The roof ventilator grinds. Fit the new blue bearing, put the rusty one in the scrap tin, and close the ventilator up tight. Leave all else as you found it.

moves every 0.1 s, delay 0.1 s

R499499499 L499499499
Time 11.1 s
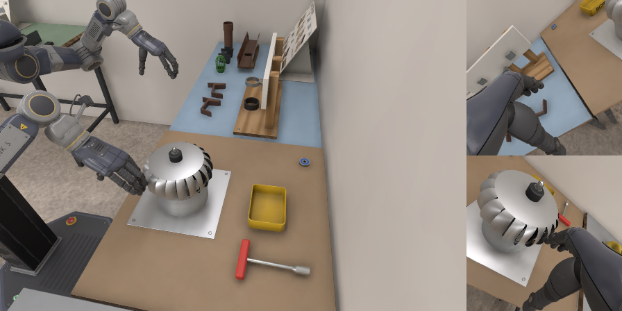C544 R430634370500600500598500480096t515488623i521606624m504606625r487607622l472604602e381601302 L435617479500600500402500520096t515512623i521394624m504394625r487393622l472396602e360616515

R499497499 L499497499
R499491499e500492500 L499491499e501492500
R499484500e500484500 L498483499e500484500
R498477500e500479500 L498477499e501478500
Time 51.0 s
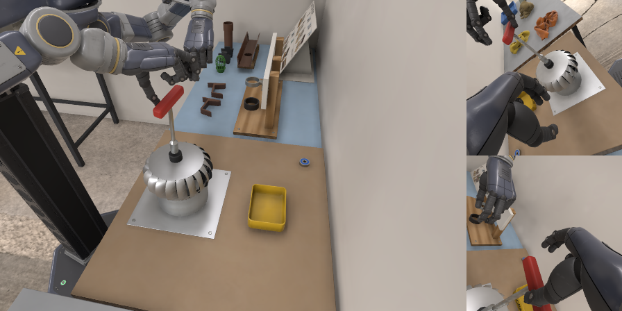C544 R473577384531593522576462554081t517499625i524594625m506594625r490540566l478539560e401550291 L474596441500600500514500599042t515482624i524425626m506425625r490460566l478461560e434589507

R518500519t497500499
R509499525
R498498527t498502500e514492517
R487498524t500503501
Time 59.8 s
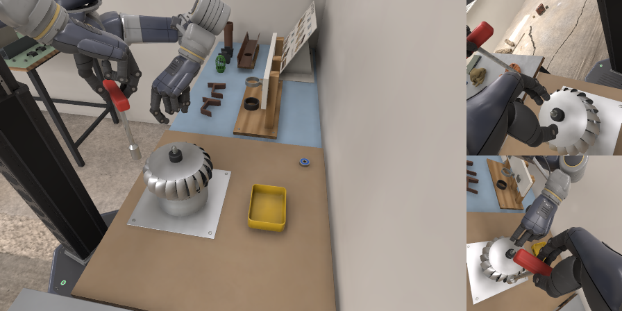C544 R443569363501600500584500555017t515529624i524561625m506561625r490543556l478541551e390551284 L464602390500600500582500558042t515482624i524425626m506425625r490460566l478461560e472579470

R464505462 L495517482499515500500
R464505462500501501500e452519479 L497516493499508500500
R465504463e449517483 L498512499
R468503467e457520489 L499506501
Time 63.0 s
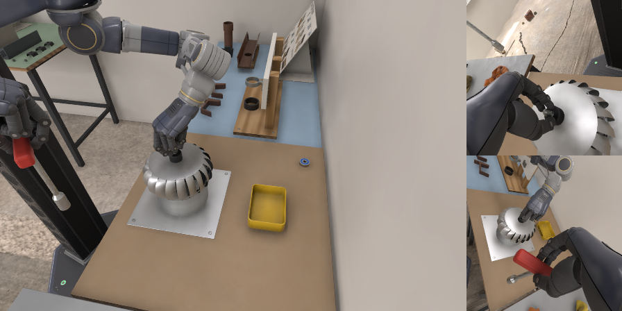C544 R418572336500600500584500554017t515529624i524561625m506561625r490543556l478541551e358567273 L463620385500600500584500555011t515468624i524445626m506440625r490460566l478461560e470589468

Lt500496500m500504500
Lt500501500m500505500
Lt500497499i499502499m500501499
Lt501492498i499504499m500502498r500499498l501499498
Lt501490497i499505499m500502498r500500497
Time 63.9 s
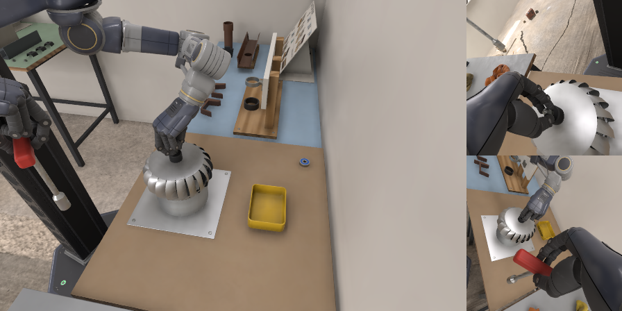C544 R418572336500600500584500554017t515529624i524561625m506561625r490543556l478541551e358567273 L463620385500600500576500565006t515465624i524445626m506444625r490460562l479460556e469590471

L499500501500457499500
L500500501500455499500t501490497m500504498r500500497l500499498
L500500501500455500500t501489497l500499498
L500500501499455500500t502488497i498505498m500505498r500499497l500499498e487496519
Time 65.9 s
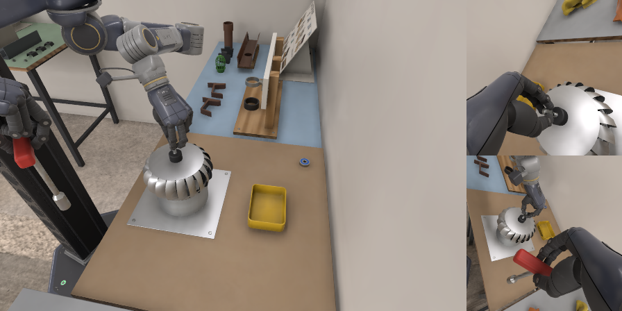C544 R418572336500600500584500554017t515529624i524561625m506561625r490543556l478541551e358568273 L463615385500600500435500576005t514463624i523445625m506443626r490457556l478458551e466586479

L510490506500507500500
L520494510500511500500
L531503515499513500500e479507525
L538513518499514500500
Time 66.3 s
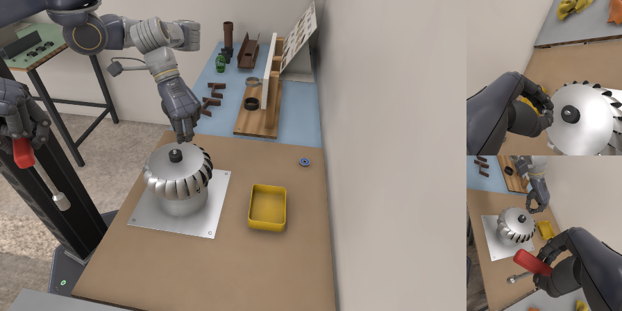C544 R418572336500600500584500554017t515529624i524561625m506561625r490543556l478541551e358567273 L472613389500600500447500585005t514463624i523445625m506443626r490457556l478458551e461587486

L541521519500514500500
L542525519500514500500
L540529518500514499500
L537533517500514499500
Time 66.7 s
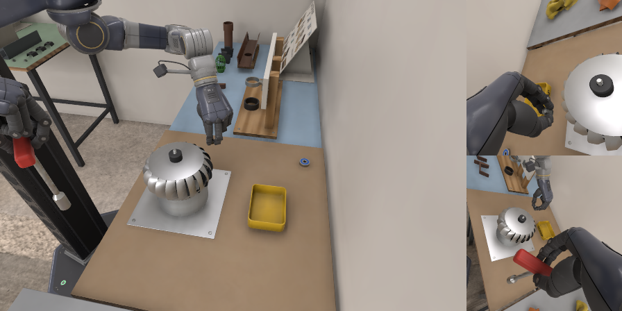C544 R418572336500600500584500554017t515529624i524561625m506561625r490543556l478541551e358568273 L490624397499600500466500594005t514463624i523445625m506443626r490457556l478458551e454594490

L532537515500515499500
Ri498487495m499488495 L526542513500515499500e500514491
L520546510500515499500e501514489
L516548508500515499500e502516486
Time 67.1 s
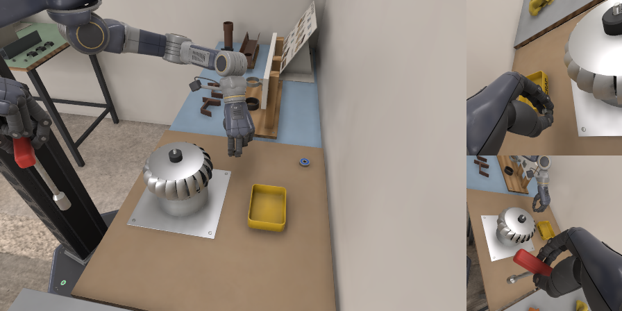C544 R418572336500600500584500554017t515529624i524561625m506561626r490543556l478541551e358567273 L503642402499600500487500599005t514463624i523445625m506443626r490457556l478458551e453601487

L510547505500513499500e502516485
L505542503500511499500e502514485
L502532501500508499500e502510488
L500522501500505499500
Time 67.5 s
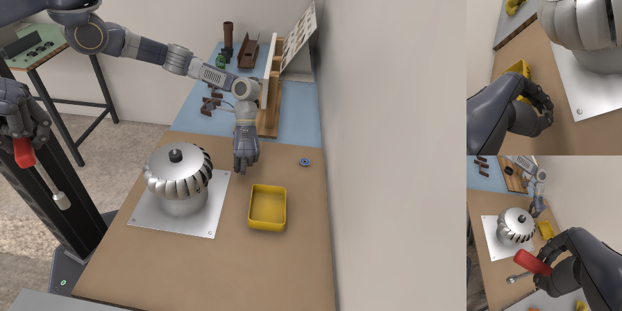C544 R418572336500600500584500554017t515529624i524561625m505561626r490543556l478541551e358567273 L506660404499600500503500600005t514463624i523445625m506443626r490457556l478458551e453606482

L499515501
L499510500
L499505500
hold
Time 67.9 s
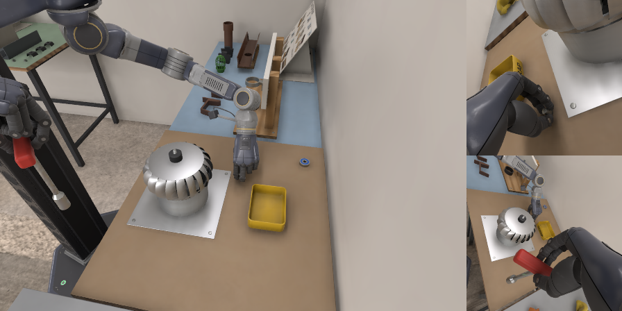C544 R418572336500600500584500554017t515529624i524561625m505561626r490543556l478541551e358567273 L506666404500600500506500600005t514464624i523445625m506443625r490457556l478458551e453609480

hold
Lt501492497i499504498m500505497
L499500500500499500500t500497499i500501499m500502499
L499500500500500500500t500501500i500499500m500499500
Lt500502500i500498500m500498500
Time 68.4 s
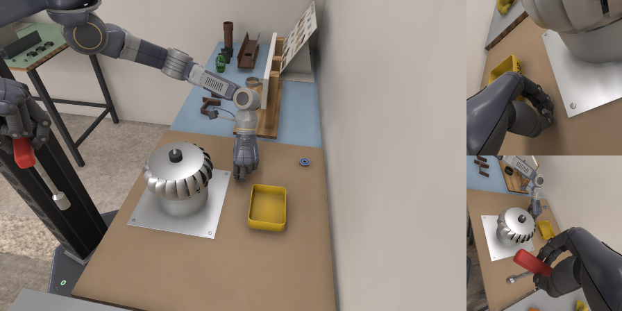C544 R418572336500600500584500554017t515529624i524561625m505561626r490543556l478541551e358568273 L506666404500600500505500600006t514464624i524444625m506443625r490457556l478458551e453609480

L499495501t500504500i500497500m500496500
L499487501t500505500i500496500m500495500
L499473500t501512500i500485500m500487500r500501502l501502502
L498462500500499500500t501519500i500479500m500481500r500502506l500501503e507484507
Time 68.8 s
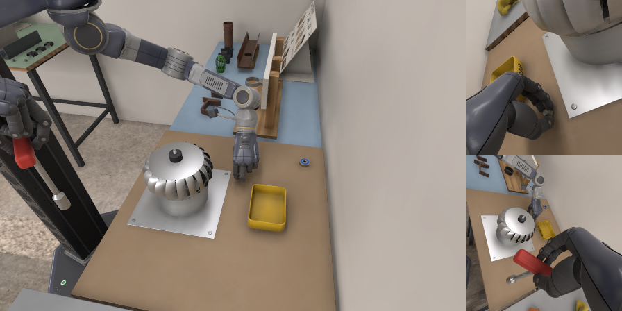C544 R418572336500600500584500554017t515529624i524561625m505561626r490543556l478541551e358567273 L506662404500600500506500600014t514468624i524441625m506438625r490457556l478458551e454607481

L495454499500497500500t501524500i500475500m500477500r500501504l501502505e507480510
L492449497500495500500t500517500m501484500r500501503l500501503e505479511
L487448495500495501500r500500502e504480510
L481450493500495501500t500503500l500500502e504481509
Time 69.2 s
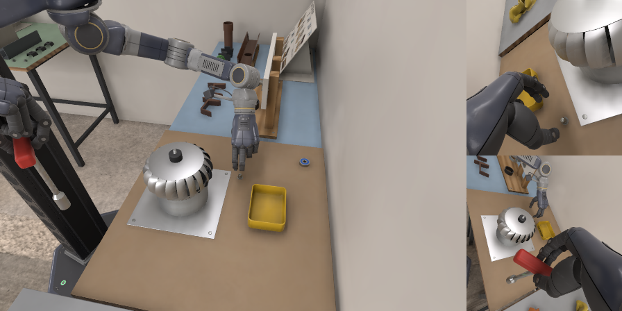C544 R418572336500600500584500554017t515529624i524561625m505561626r490543556l478541551e358567273 L504642403500600500501500600062t515491624i524415625m506415625r490459561l478460556e456598486

L475454489500495500500r500500502e503483508
Rt501524491 L470458487500494500500r500500502e503483506
L464464485500494500500r500500502l500500502e503484505
L460469483500495500500r500500502e505486501
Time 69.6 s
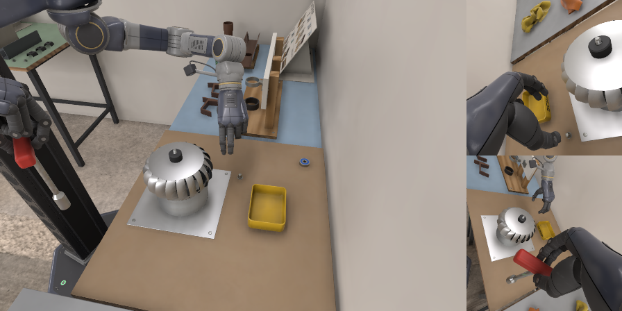C544 R418572336500600500584500554017t514529624i524561625m505561626r490543556l478541551e358567273 L492622398500600500492500600065t515493624i524414625m507414625r490459564l478460557e457590489

L457473482500495501500r500500502e507486499
L456477481500495501500l501500501e509485496
L458482481499495500500e510487493
L461489483499495501500e510490492
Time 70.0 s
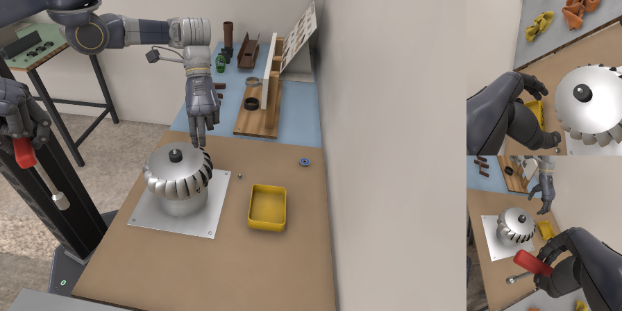C544 R418572336500600500584500554016t514529624i524560625m505561626r490543556l478541551e358567273 L476612391500600500486500599065t515493624i524413625m507414625r490459566l478460559e459586489

L470500488500496501500
L481509492500496500500
L490513496
L496513500
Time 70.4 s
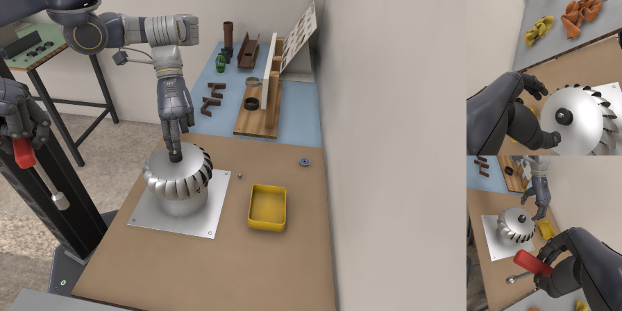C544 R418572336500600500584500554016t514529624i524560625m505561626r490543556l478541551e358567273 L463612385500600500479500598065t515493624i524413625m507414625r490459566l479460559e462584485

L499508501
Rt503524492
hold
hold
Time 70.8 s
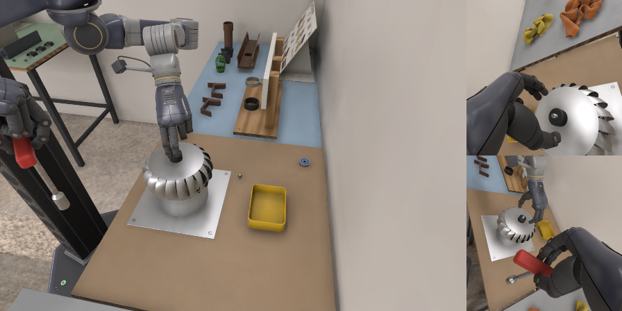C544 R418572336500600500584500554017t514529624i524560625m505561626r490543556l478541551e358567273 L462615385500600500479500598065t515493624i524413625m507414625r490459566l479460559e461586486

L500504501t500494500i500505500m500505500
L500509501
L500517501t500494500i500505500m500505500
L500522501t500495500i500505500m500505500
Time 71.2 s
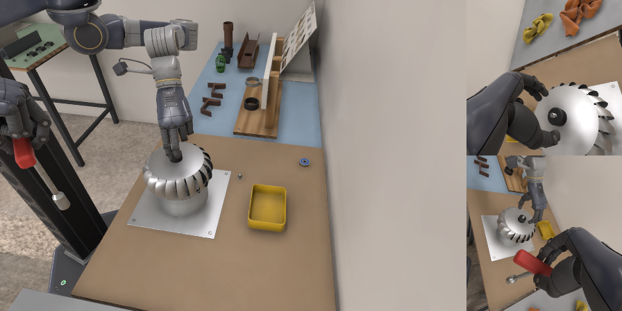C544 R418572336500600500584500554017t514529624i524560625m505561626r490543556l478541551e358567273 L463618385500600500479500598056t515489624i524418625m507418625r490459566l479460559e460588486

L500519501t500496500i500505500m500505500e494509503
L500512501t500496500i500505500m500505500
L499506501t500496500i500505500m500505500
Lt500496500i500505500m500505500
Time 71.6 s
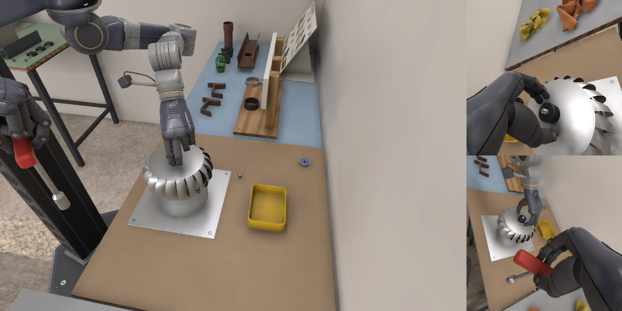C544 R418572336500600500584500554017t514529624i524560625m505561626r490543556l478541551e358567273 L463625385500600500479500598046t515484624i524423625m506424625r490459566l479460559e458591487

Lt500496500i500505500m500505500
L499499500t500496500i500505500m500505500
Lt500496500i500505500m500505500
Lt500496500i500505500m500505500
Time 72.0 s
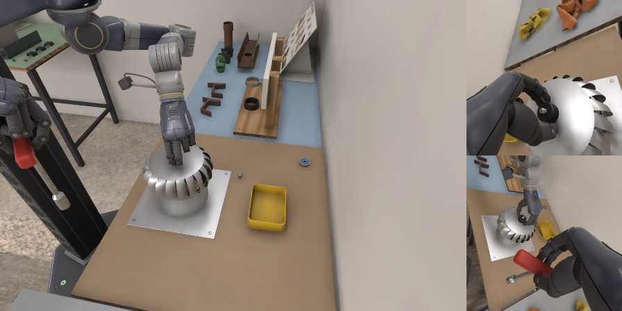C544 R418572336500600500584500554017t514529624i524560625m505561626r490543556l478541551e358567273 L463626385500600500479500598035t515479624i524429625m506430625r490459566l479460559e458592487

Lt500496500i500505500m500505500
Lt500496500i500505500m500501500
Lt500496499i500502499m500503498
Lt501488497i499504498m500506497r500500498l500500498
Lt502481495i498508497m499509496r500500497
Lt502480495m499509497l501500497
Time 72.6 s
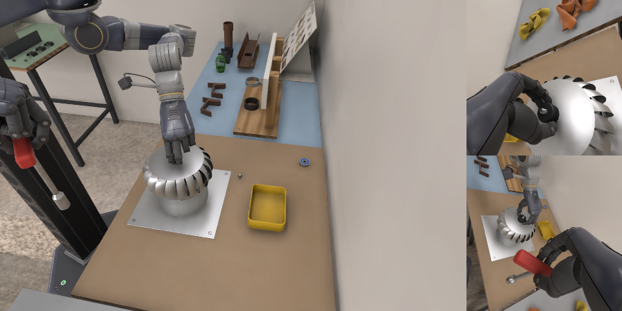C544 R418572336500600500584500554017t514529624i524560625m505561626r490543556l478541551e358567273 L463626385500600500479500598029t515477624i524433625m507433625r490459566l479460559e458591487

Li499509498m499510497r500500497
Li499510498r500500497l501499498
L499498500t501482495l500500498
L499493501500499501500r500500497l500500498
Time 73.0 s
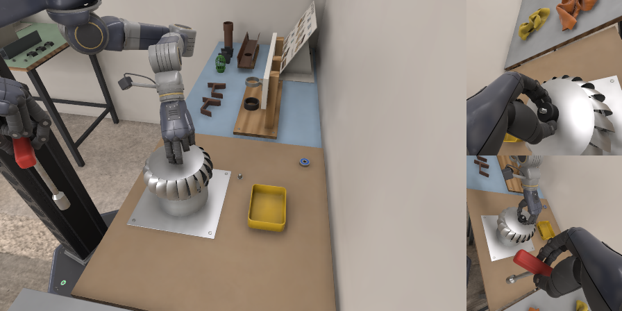C544 R418572336500600500584500554017t514529624i524560625m505561626r490543556l478541551e358567273 L463626385500600500479500598027t515475624i524433625m506434625r490459561l479460556e458591487

L499485501
L499472500t501481495r500499497l500499498
L499460501e512477496
L499452501e514469494
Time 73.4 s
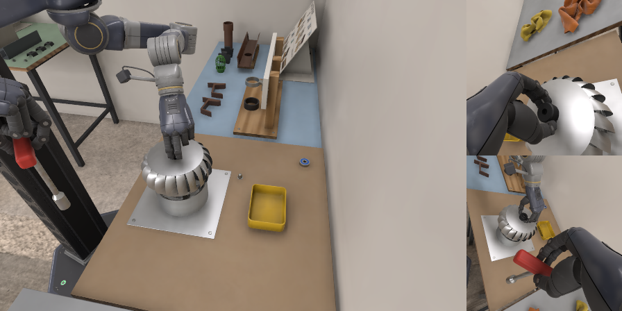C544 R418572336500600500584500554017t514529624i524560625m505561626r490543556l478541551e358567273 L463619385499600500478500598027t515475624i524434625m506434625r490459559l479460554e460588486

L499448501500501500500r500499498l500499498e513468494
L501454505500504500500
L502465512500506500500
L505477524500507500500
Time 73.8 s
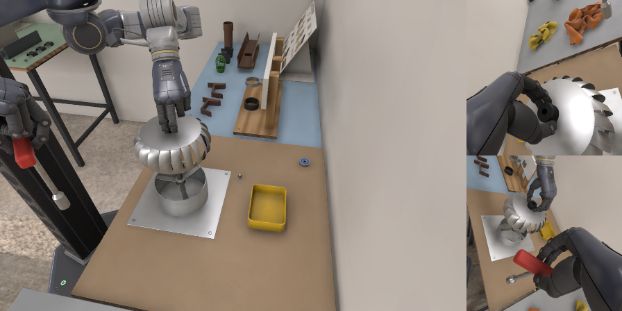C544 R418572336500600500584500554017t514529624i524560625m505561626r490543556l478541551e358567273 L463597387500600500482500598027t515475624i524434625m506434625r490458556l478458551e464575485

L508486535500508500500
L510496545500509500500e474518526
L511505551500509500500e468523527
L512513551500508500500e466526523
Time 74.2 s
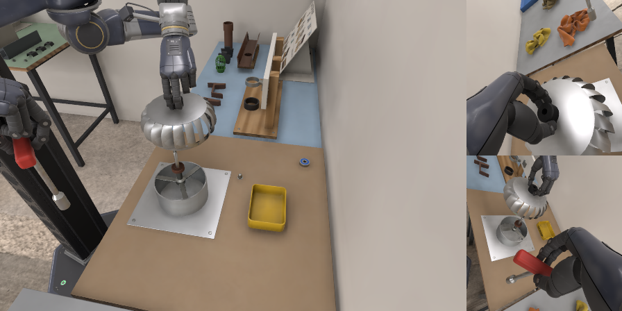C544 R418572336500600500584500554017t514529624i524560625m505561626r490543556l478541551e358568273 L467593400500600500492500600027t515475624i524434625m506434625r490458556l478458551e457580493

L511519549500508500500e466526518
Rt504524492m500487494 L510527545501509500500e468526513
L509534540501509500500e471527507
L507541532501510500500e474527503
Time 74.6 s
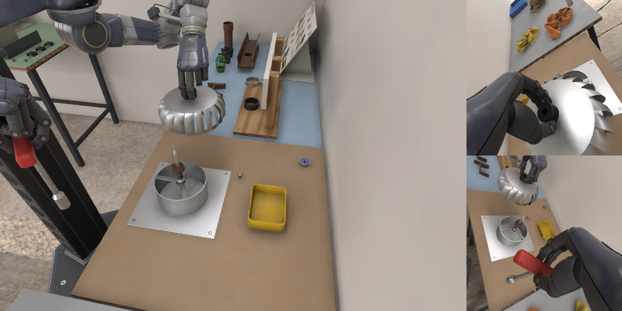C544 R418572336500600500584500554017t514529624i524560625m506561626r490543556l478541551e358568273 L472601422500600499505501600027t515475624i524434625m506434625r490458556l478458551e442592501

L505546525501510500500e477526499
L503549519501509499500e480524496
L502550513500509499500e483523494
L501548508500508500500t500481495r499499499e487520492
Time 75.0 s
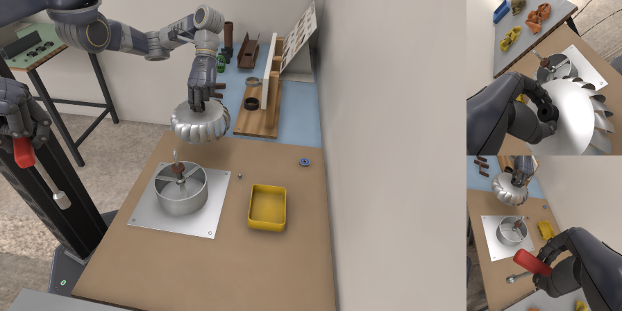C544 R418572336500600500584500554017t515529624i524560625m506560626r490543556l478541551e358568273 L476625434499600499521501598027t515475624i524434625m506434625r490458556l478458551e429606501

L500544504501507500500e490516492
L499534501501505499500e493512494
L499523500500503499500e495508496
L499514500
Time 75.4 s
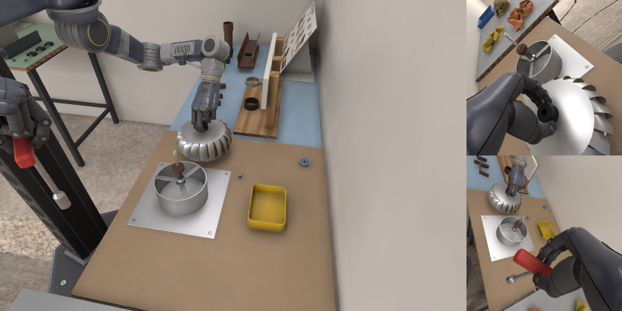C544 R418573336500600500584500554017t515529624i524560625m506560626r490543556l478541551e358568273 L476643436499600500530500596027t514475624i524434625m506434625r489457556l478458551e425612498

L499509500
L499504500
hold
hold
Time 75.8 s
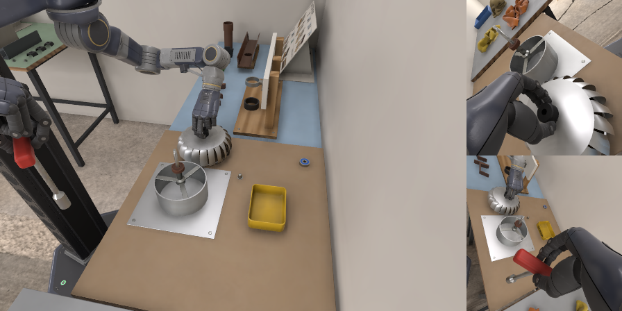C544 R418572336500600500584500554017t515529624i524560625m506560626r490543556l478541551e358567273 L476646436500600500530501595027t514475624i524434625m506434625r489457556l478458551e424613497

L499500500500499500500t501490498i499505499m500505499
Lt500499500i500501500m500501500
Lt500501500i500498500m500498500
L499499500500501500500t500503500i500497500m500497500
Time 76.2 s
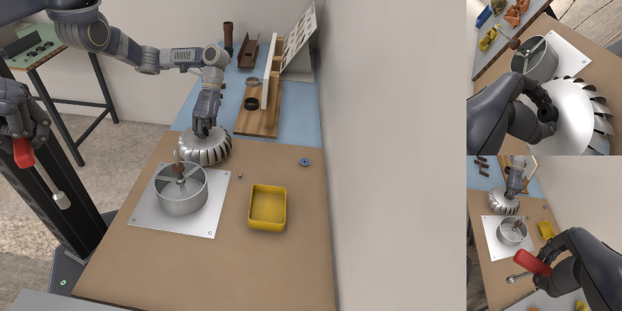C544 R418572336500600500584500554017t515529624i524560625m506560626r490543556l478541551e358567273 L476646436500600499529501596029t514477624i524433626m506433626r489457556l478458551e424613497

L499494500t500503500i500496500m500496500
L499487500t500507500i500491500m500491500r500501502l500501501
L498477498500498500500t501509500i500489500m500489500r501503503l500500503
L497470493501496500500t501507500r500502506l500501503
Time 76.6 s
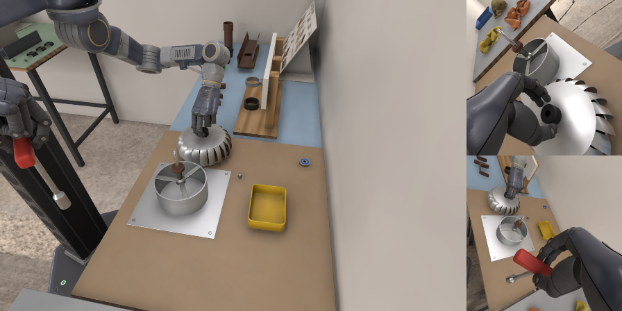C544 R418572336500600500584500554017t515529624i524560625m506560626r490543556l478541551e358568273 L476641435500600499529501596045t514483624i524424626m506424626r490459557l478459552e425612498

L495466481500493500500r500501504l501502506e513489503
L492464469500490500500r500500503
L489465461500489500500m501500500r500500502l500500503
Rt502525491m499488494 L488468457500489500500r500500502l500500502
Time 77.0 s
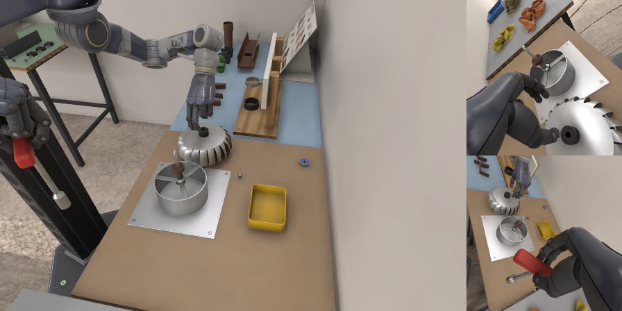C544 R418572336500600500584500554017t515529624i524560625m506560626r490543556l478541551e358567273 L473626423500600500516500599053t515487624i524420626m506420626r490460562l478461558e433607498

L488471454500490500500r500500502e532487491
L488474453499490500500t500499500r500500502e536483487
L487477452499488500500r500500502l501500501e538483482
L487481452499487500500r500500502e538483477
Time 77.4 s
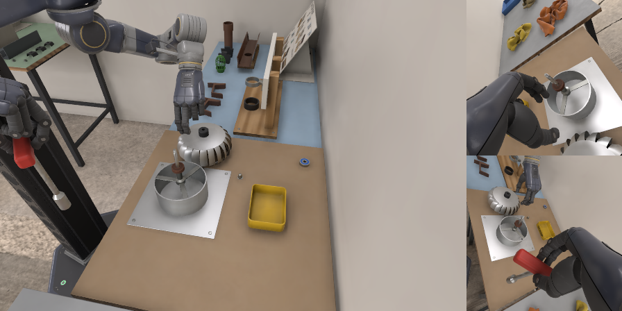C544 R418573336500600500584500554017t515529624i524560625m506560625r490543556l478541551e358568273 L468614402500600500500500600053t515487624i524420626m507420626r490460564l478461559e448600492

L488491457499488500500e532487476
L490502465500489500500
L493515477500489500500
L495524487499491500500
